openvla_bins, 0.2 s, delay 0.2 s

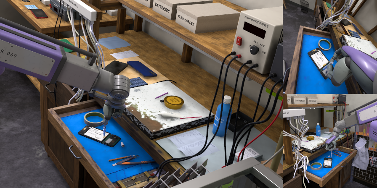R -135 110 1520, -26 89 37, 4 -37 93, 0, tips 18 39 103, 20 56 103, 7 33 70, -8 29 64, -17 31 56. Camera 934, 10 -87 -48

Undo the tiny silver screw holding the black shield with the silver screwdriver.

127 128 128 119 192 164 0 128 128 128 128 128 128 128 128 128 128 128 128 128 128 128
